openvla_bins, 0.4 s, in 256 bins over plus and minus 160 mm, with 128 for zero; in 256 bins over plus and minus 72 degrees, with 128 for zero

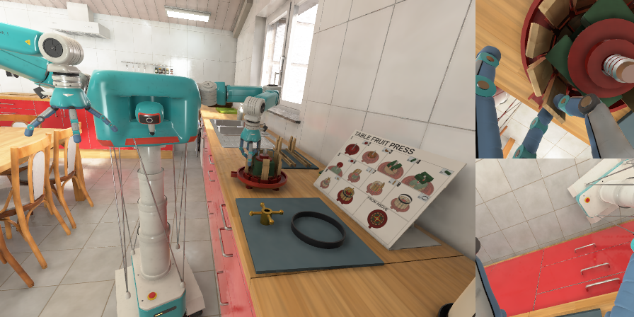R -444 -63 609, -7 95 32, 80 -13 58, 126, tips 0 -95 108, 95 0 109, 0 95 109, -93 0 110. L 47 -13 957, -8 89 45, 100 8 3, 2, tips 0 7 122, 76 0 121, 0 -8 122, -75 0 122. Base. Camera 416, 8 -94 -32

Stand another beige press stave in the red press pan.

128 128 128 128 128 128 255 128 128 128 128 128 128 128 128 128 128 128 128 128 127 127 128 128 128 17 128 141 134 128 128 128 128 111 137 128 128 128 128 128 128
